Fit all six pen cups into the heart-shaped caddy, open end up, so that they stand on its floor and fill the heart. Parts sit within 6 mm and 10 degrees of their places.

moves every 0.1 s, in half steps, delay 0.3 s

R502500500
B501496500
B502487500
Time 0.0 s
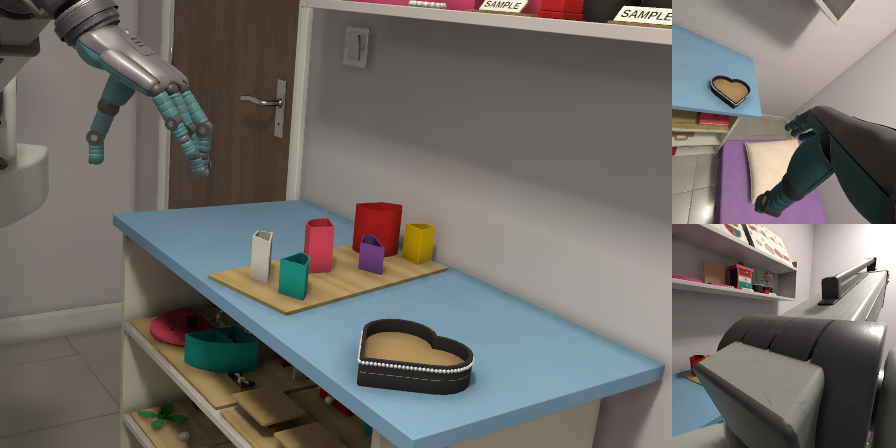C515 R453542460499600500600501492093t515490622i521603619m504605623r487605619l472601598e413500479

B503474500
B505461500
B507451500
B509444501
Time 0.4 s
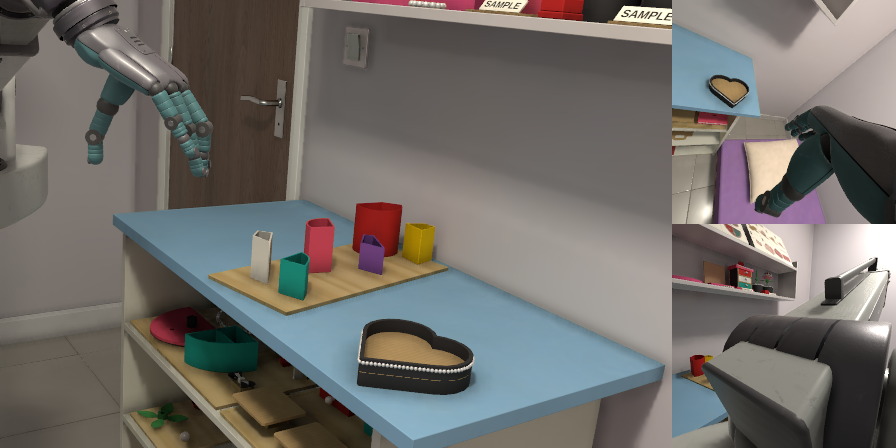C515 R454542456499600500600501492093t515490622i521603619m504605623r487605619l472601598e414500473

B509439501
B509436501
B509438500
R502500502 B508442500
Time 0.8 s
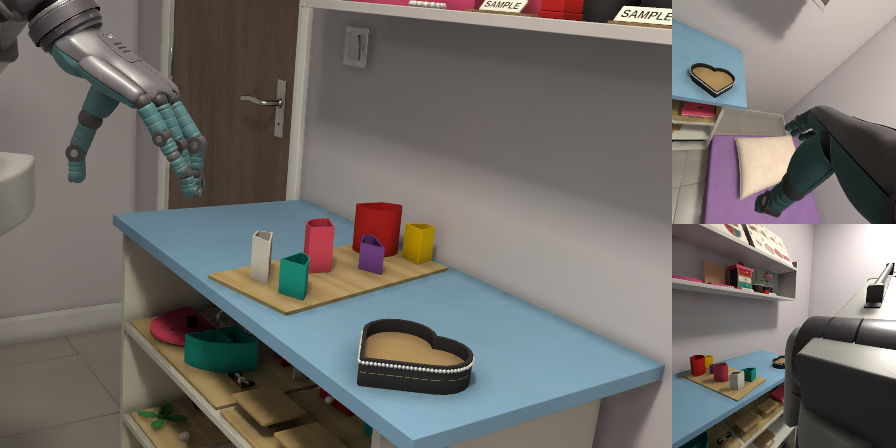C515 R456542432499600500600501492093t515490622i521603619m504605623r487605619l472601598e415500450

B507449500
B506459501
B504471501
B502484500
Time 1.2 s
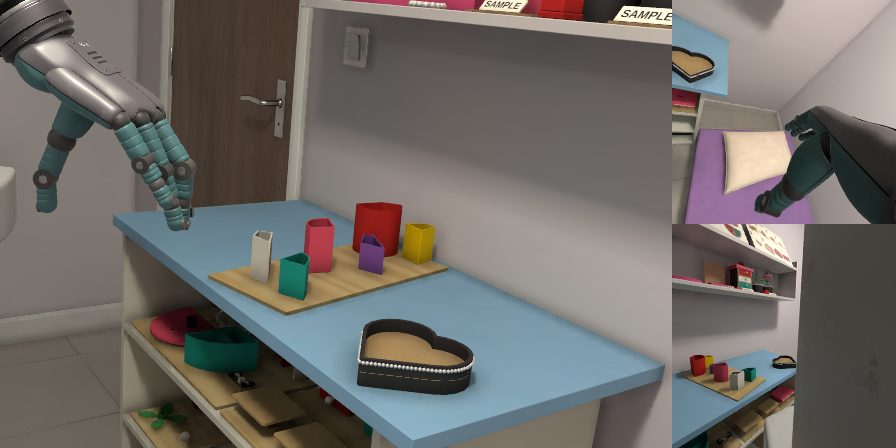C515 R457542406499600500600501492093t515490622i521603619m504605623r487605619l472601598e417500425

hold
hold
hold
hold
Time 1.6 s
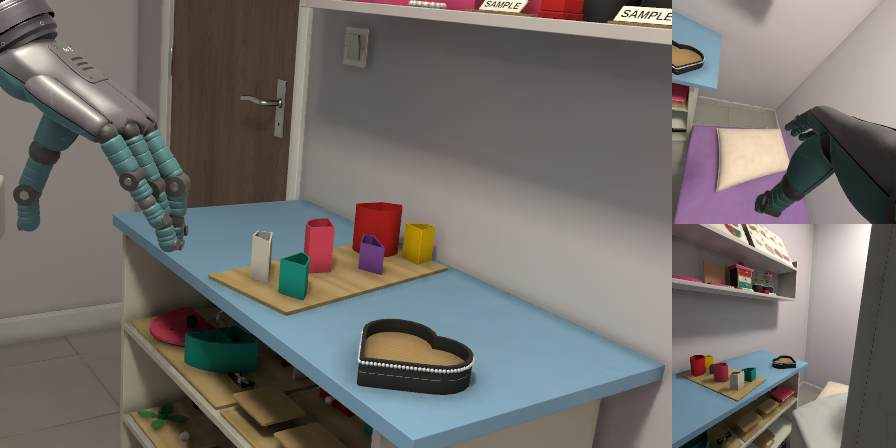C515 R458542399499600500600501492093t515490622i521603619m504605623r487605619l472601598e417500417

hold
hold
hold
hold
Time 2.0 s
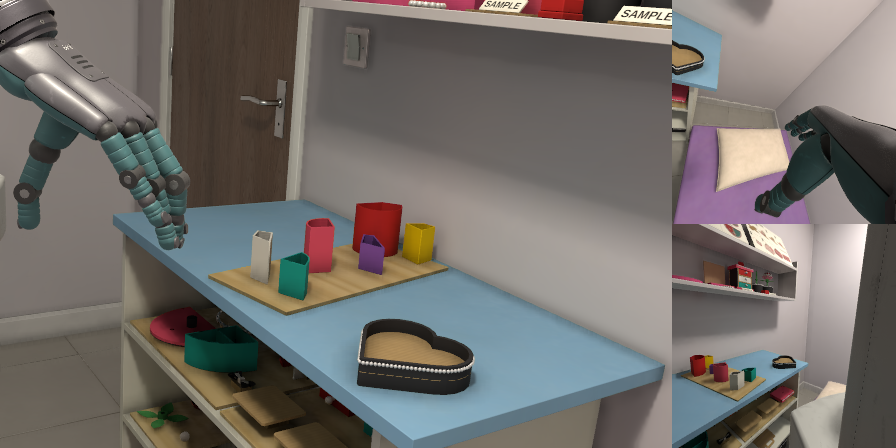C515 R458542399499600500600501492093t515490622i521603619m504605623r487605619l472601598e417500417

Ri501500500r500493502l500499501
Ri502500500m501500500r500469502l501484506
Rm502500500r502440484l505455503
Rm502500500r503438461l508440484
Ri501500500r501461458l508453470
Rr501488478l505477474
Rr501498492l503492484
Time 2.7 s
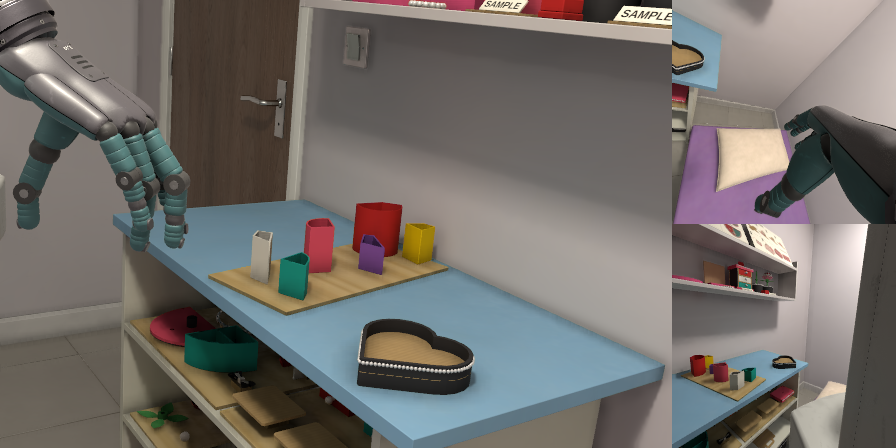C515 R458542399499600500600501492093t515490622i523603619m505605623r490557614l475569605e417500417

Rr501499497l502497493
R508502511t500504500i500497501m500497500r501499496l502499495
R515506528500496500500t500507500i500494502m500493500
R525512550500494500500t500510500i500492503m500490500
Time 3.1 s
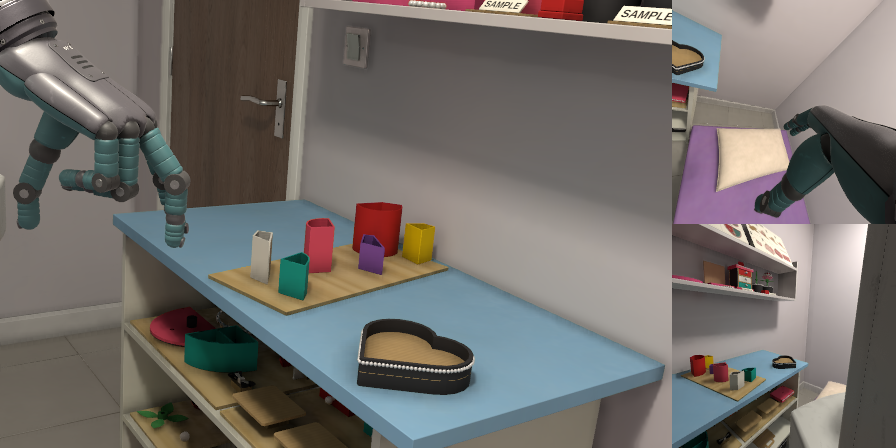C515 R458542399499600500600501492093t515490622i524603619m506605623r491532581l480533574e417500417

R534516567500492500500t500510500i500492502m500489500
R543520582500490500500t500511500i500491502m500489500
R547522593500488500500t500511500i500490501m500489500
R550522601502486500500t500510500i500490501m500489500
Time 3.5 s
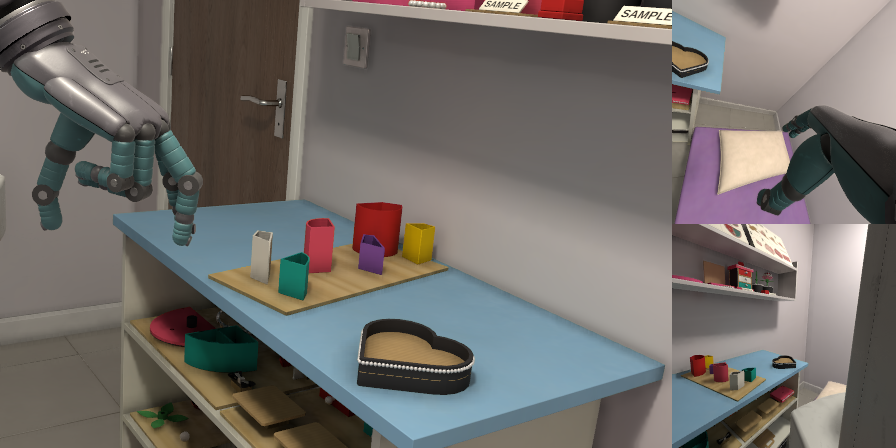C515 R461544406500600500600500495083t515499622i524596621m506597623r492532578l481533571e421502425

R551524605502486500500t500507500i500490500m500489500
R554526606500486500500t500506500i500490500m500489500
R554526608500484500500t500505500i500489500m500489500
R552524609502484500500t500506500i500489500m500490500
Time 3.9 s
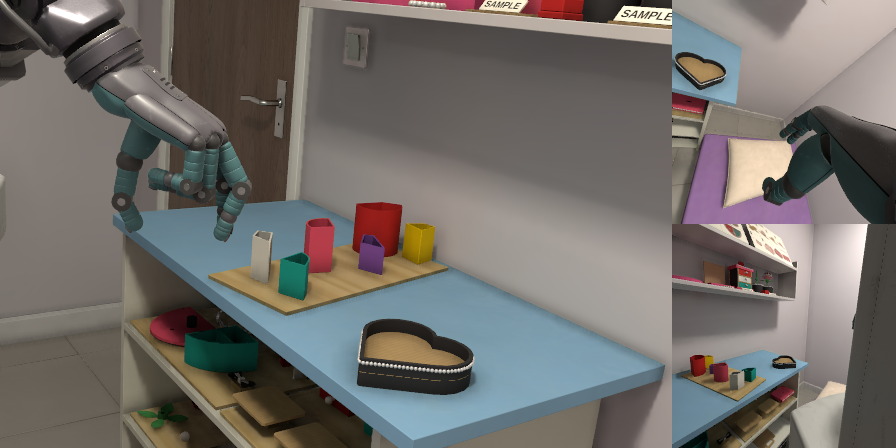C515 R471548426499600500600501504057t515512622i524584623m506582623r492532578l481533571e428506440

R552524609502484500500t500507500i500489500m500492500
R552526609502486500500t500507500i500494500m500494500
R552526609502486498500t500507500i500495500m500495500
R550524607502486498500t500509500i500497500m500497500
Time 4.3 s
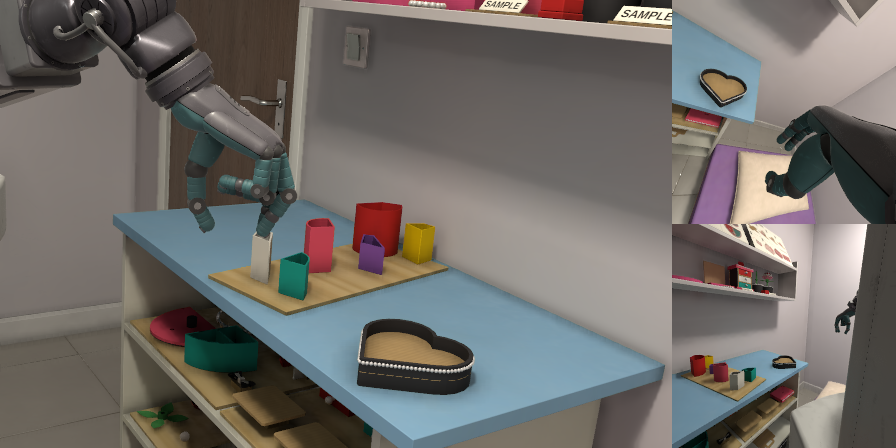C515 R482554450499600499599501515036t515519622i524570623m506569623r492532578l481533571e437511457

R548526607502488500500t500505500
R546528610502490500500t500505500
R542526612502492500500t500504498i500497499m500498499r500499499l501500499
R536528613502494500500t500503500i500499500m501500500l501500500
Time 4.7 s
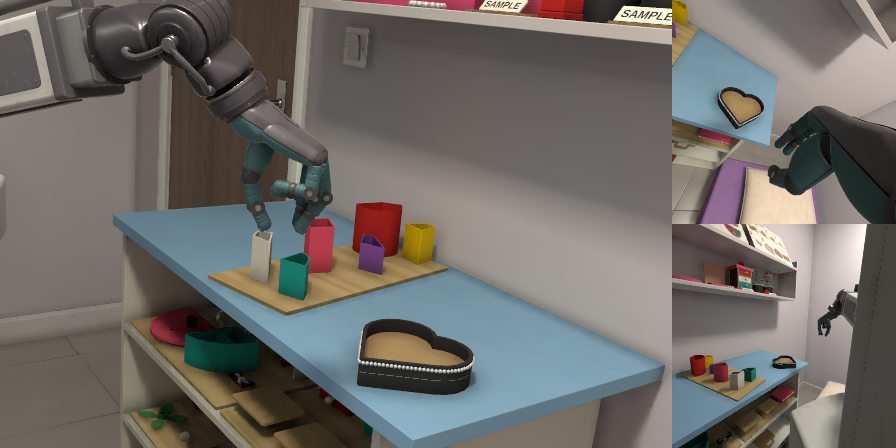C515 R492559473499600499597501526021t515528622i524564623m506563623r492532578l481533571e446515474

R531530614i500501500m500501500
R529530615502498498500m500501500
R529530615
R527530615
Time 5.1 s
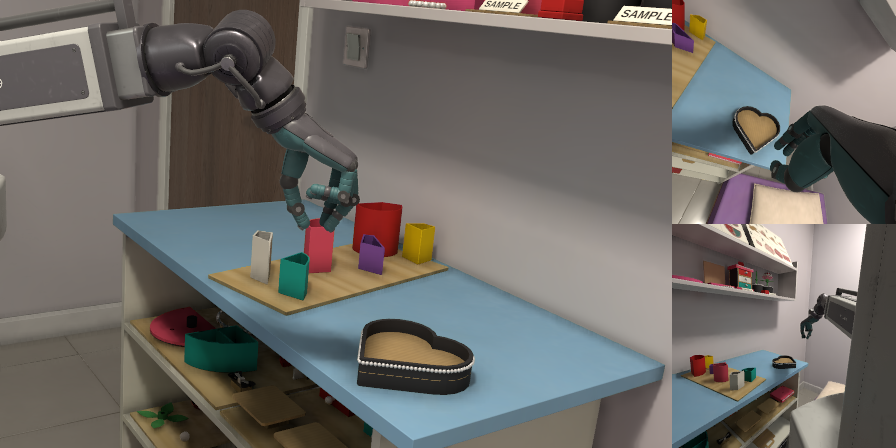C515 R500565497499600499595501531015t515532622i524562623m506562623r492531578l482532571e452520492

R527532615502502500500
R526530613502504500500
R528530613502504500500
R529530615502504500500
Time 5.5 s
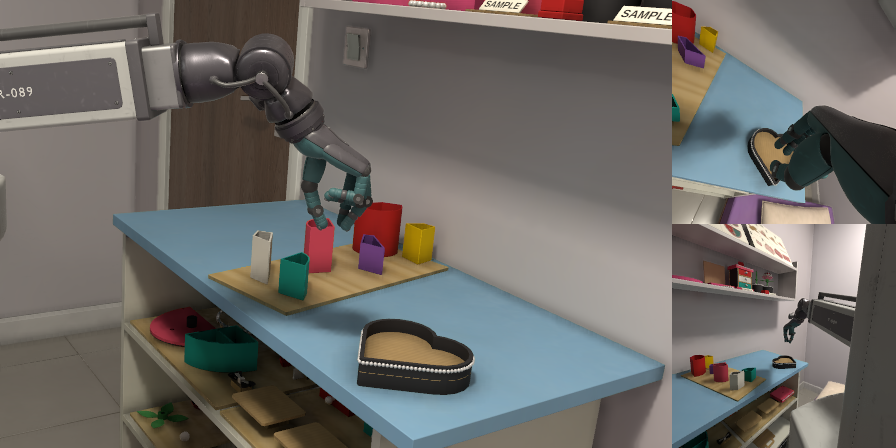C515 R505572522499600499595501531016t515532622i524563623m506563623r492531578l482532571e457525512

R528530613502504500500
R528530613502504500500
R530528612502504500500
R530528612502506500500
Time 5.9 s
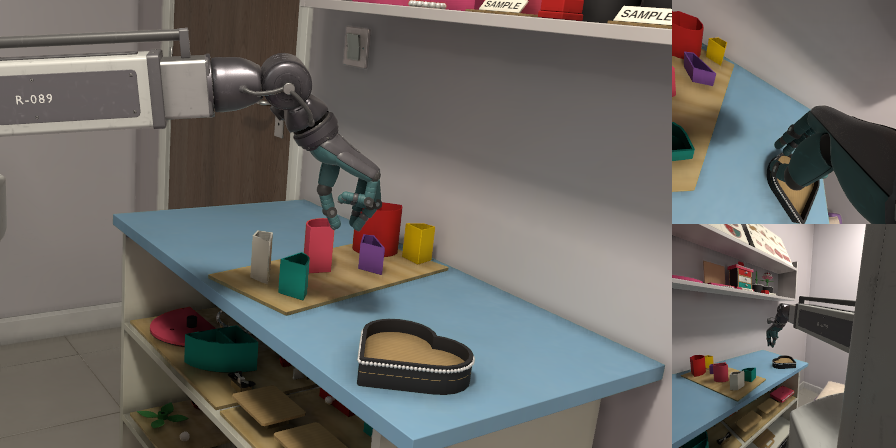C515 R511578546499600499596501528016t515532622i524563623m506563623r492531578l482532571e462530533

R530530612
R528532611500504500500
R530530610502506498500
R530528608502506498500
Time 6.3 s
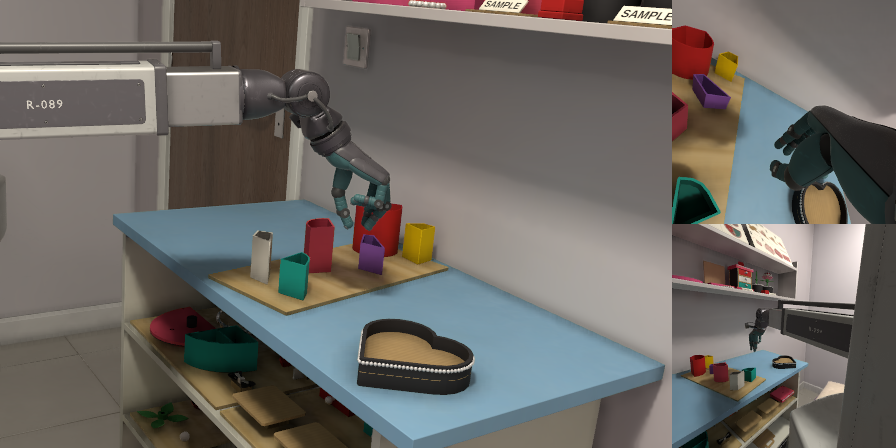C515 R517584571499600500597501525016t515532622i524563623m506563623r492531578l482532571e469535554

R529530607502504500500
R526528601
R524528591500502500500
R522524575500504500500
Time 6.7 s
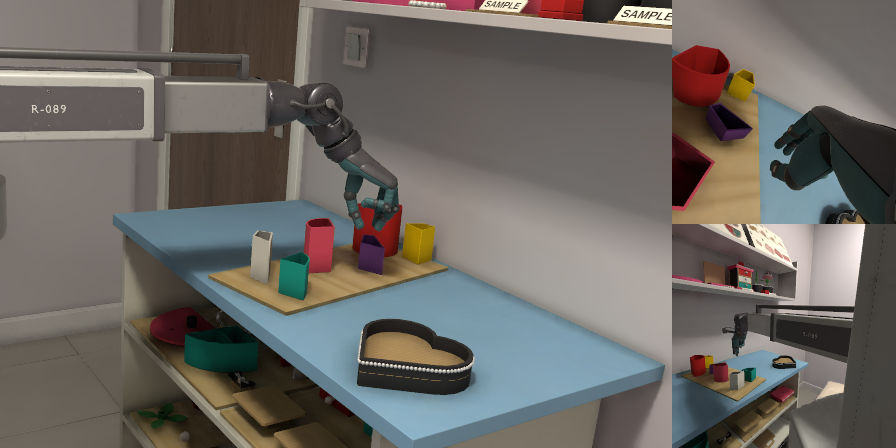C515 R523591595500600499598500521016t515532622i524563623m506563623r492531578l482532571e476541576

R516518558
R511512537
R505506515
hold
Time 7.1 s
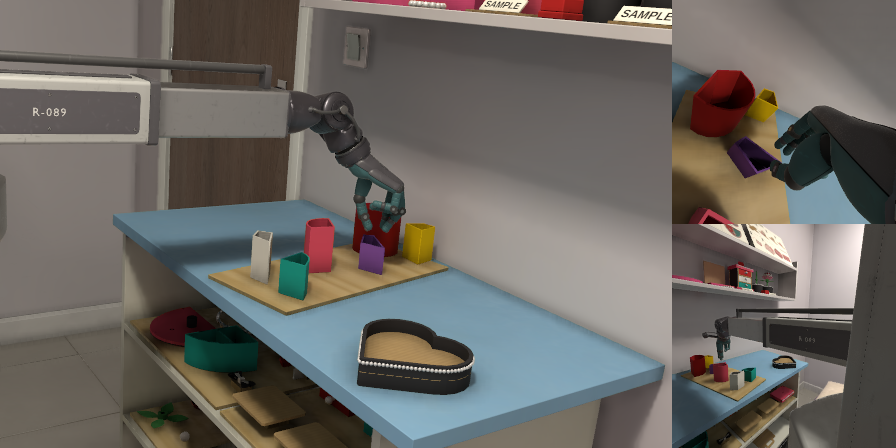C515 R528597613500600499598501519016t515532622i524563623m506563623r492531578l482532571e481545592

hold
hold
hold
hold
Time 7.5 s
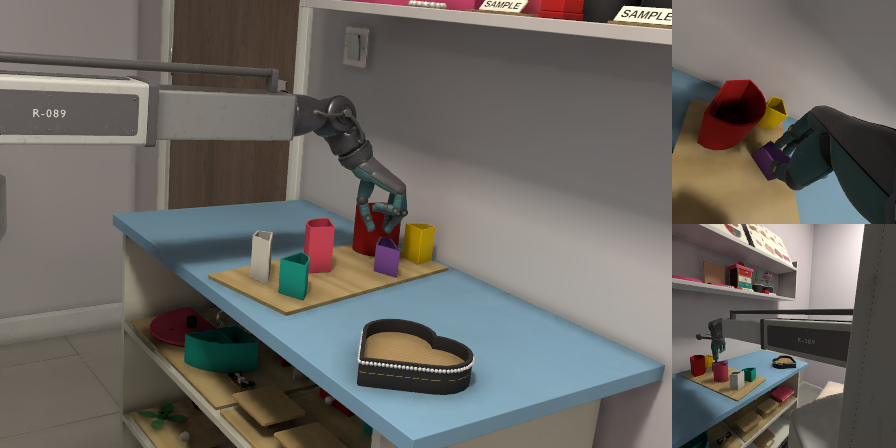C515 R529598617500600500598500519016t515532622i524563623m506563623r492531578l482532571e482546594

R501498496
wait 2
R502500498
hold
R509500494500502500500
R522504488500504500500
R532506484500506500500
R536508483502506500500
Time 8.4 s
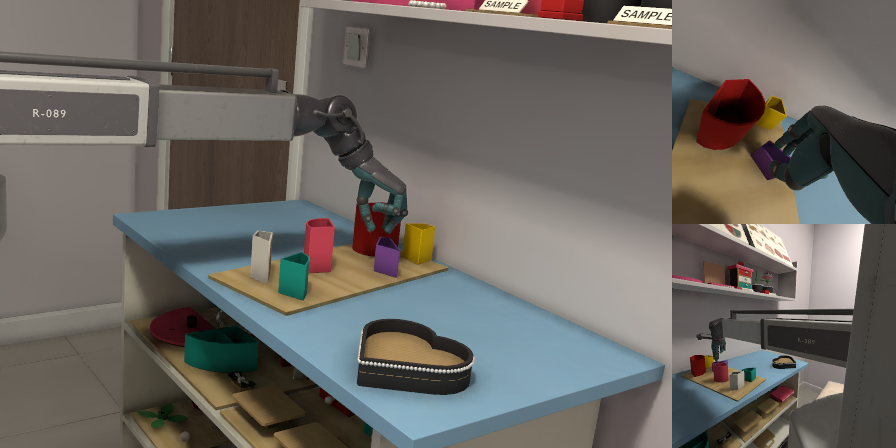C515 R529598617500600500598500519016t515532622i524563623m506563623r492531578l482532571e482546594

R528506487502504500500
R513502492500502500500
hold
hold
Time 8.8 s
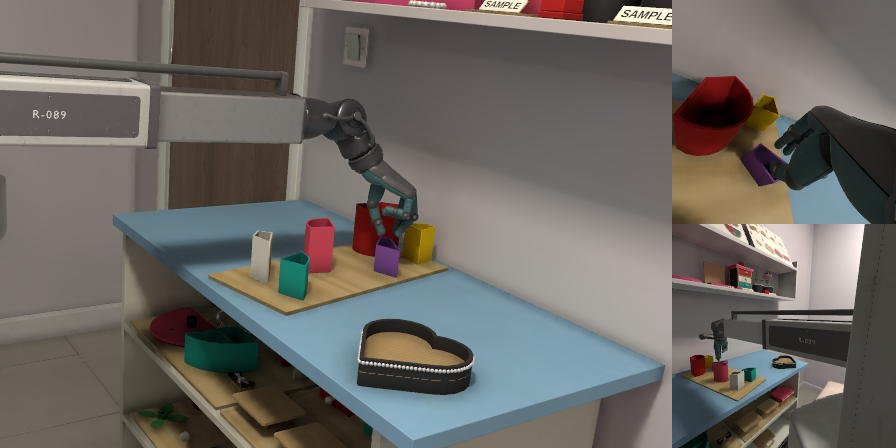C515 R535600614500600500599500515016t515532622i524563623m506563623r492531578l482532571e488547592

R502500498
R502504498
R502512498
R500520498
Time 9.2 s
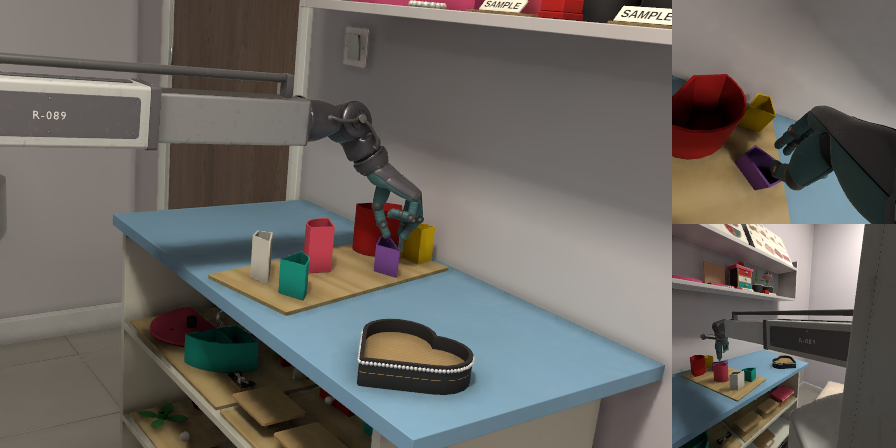C515 R536600613500600500599500515016t515532622i524563623m506563623r492531578l482532571e488547592

R500526498
R500526498
R502520498500502500500
R502512498t500505499i500495499m500497500
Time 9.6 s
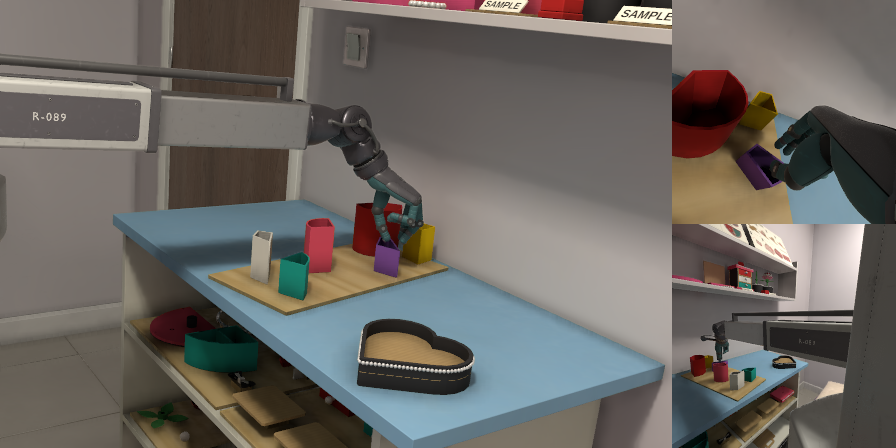C515 R536603613500600500599500515016t515532622i524563623m506563623r492531578l482532571e488551592

Rt500506500i500494499m500496500
Rm500496500
Ri500497499m500496500
Rt500504498m500498499l501500500
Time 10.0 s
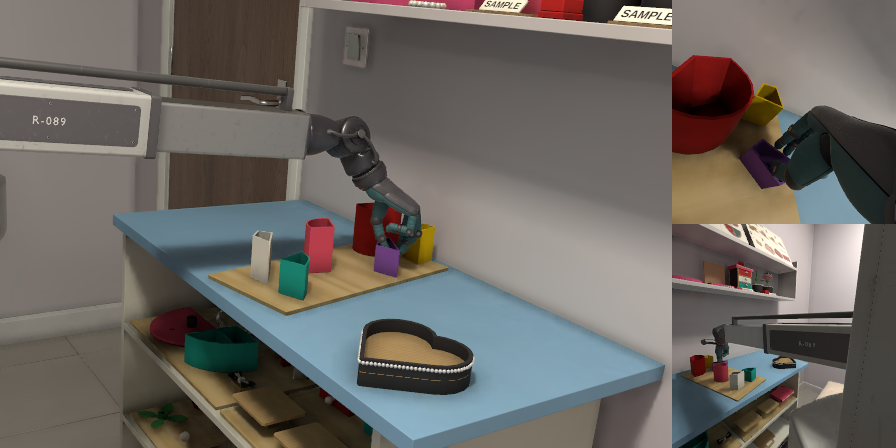C515 R536607613500600500599500514012t515535622i524561623m506561623r492531578l482532571e488553592

Rt499501500m500499500
Rt499503500i500503501m500497501
Rt500503501
Rt500504500m500495500
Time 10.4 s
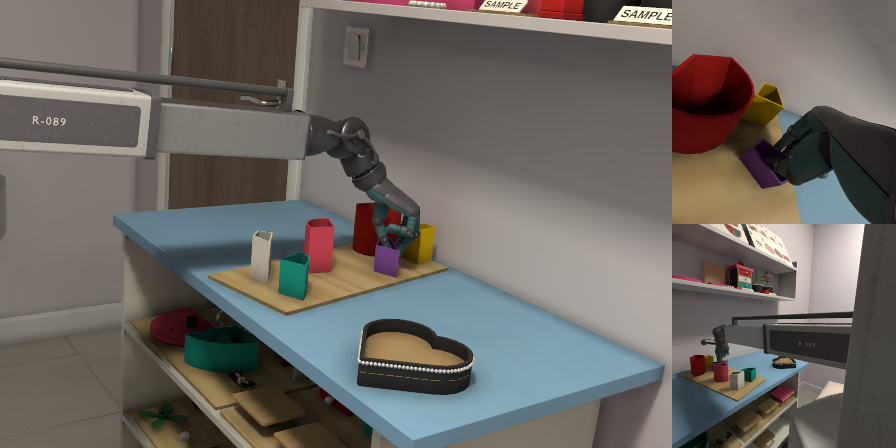C515 R536607613500600500599500514003t516540621i524557621m506557622r492531578l482532570e488553592

Rt500500499i500498499m500500499
Ri500495499
Rt500500499i500499500
Ri500502501
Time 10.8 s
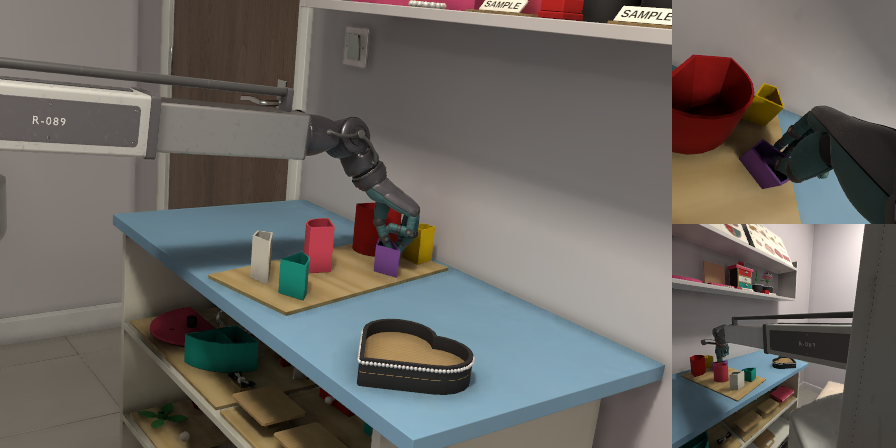C515 R536607613500600500599500514002t515541623i524559622m506556624r492531578l482532570e488553592

Ri500499500
Ri500495499
hold
Rt500502499i499499500m500499500
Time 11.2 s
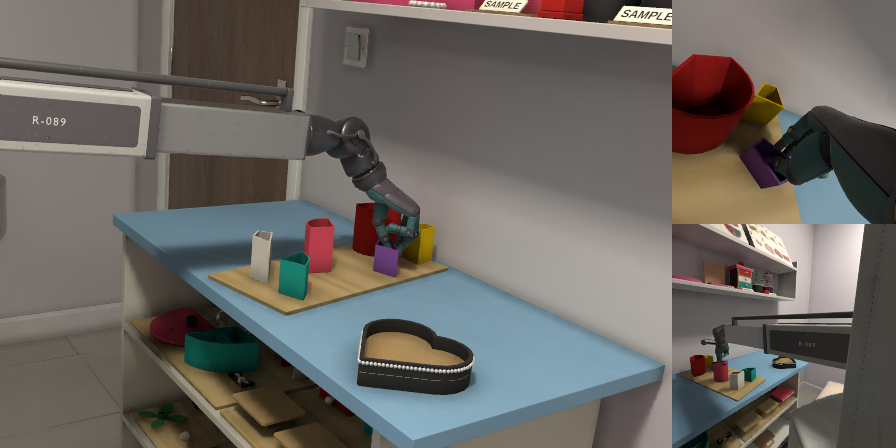C515 R536607613500600500599500514003t515540622i524558622m506556623r492531578l482532570e488553592

Rt501509496i499498499m500496498r500500498l501500498
Rt502515494i498496499m499493497r500499496l501499496
Rt502516493i498493498m499492496r500499496l502499496
Rt502514494r500499496l502499496
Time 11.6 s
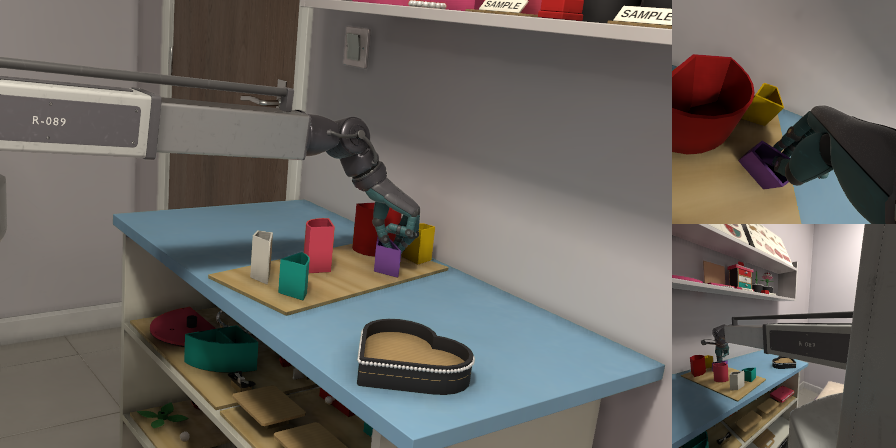C515 R536607613500600500599500514001t515540622i524555621m506556623r492531578l482532570e488553592

Ri499492497r500499496l502500496
Rr500499496l501499496
Rr500499496l501499496
Rr500499496l501500496
